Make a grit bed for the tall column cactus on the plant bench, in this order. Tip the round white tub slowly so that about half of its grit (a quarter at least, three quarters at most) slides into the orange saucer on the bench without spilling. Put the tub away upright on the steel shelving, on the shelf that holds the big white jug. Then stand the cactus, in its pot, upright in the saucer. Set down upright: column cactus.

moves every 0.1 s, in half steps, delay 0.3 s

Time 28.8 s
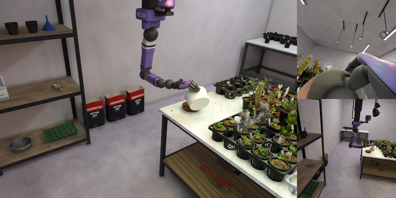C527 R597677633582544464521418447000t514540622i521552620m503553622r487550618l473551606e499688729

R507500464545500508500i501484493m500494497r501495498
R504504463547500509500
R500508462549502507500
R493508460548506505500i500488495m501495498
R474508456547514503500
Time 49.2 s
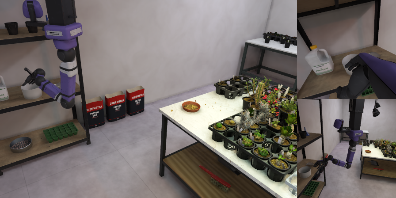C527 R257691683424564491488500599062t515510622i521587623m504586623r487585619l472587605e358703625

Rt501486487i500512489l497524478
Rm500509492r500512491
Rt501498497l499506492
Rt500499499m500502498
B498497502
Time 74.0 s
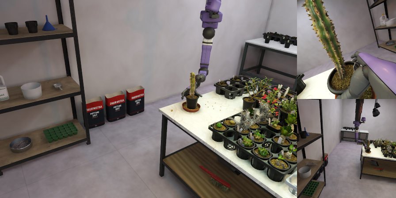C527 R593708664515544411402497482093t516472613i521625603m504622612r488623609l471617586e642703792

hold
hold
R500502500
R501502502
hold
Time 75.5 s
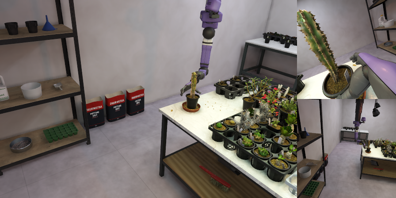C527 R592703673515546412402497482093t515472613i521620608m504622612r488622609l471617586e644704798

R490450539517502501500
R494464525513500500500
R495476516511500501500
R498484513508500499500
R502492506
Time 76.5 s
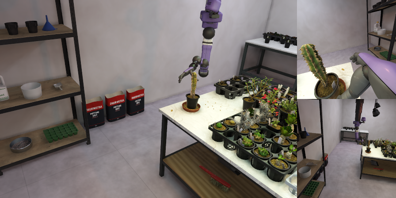C527 R589685692513564424401501483093t515472613i521620608m504622612r488622609l471617586e641703787

hold
hold
hold
hold
hold
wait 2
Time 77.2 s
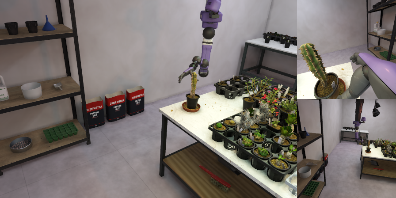C527 R589686691513564424401501483093t515472613i521620608m504622612r488622609l471617586e641703787

hold
hold
hold
hold
hold
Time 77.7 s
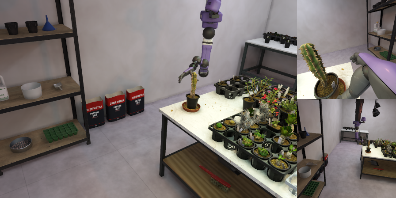C527 R589686691513564424401501484093t515472613i521620608m504622612r488622609l471617586e641703787

hold
hold
hold
hold
hold
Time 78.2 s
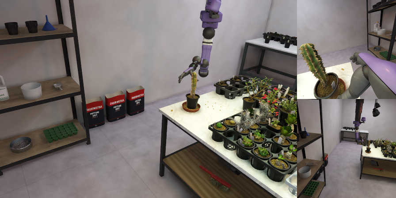C527 R589686691513564424401501484093t515472613i521620608m504622612r488622609l471617586e641703787

done
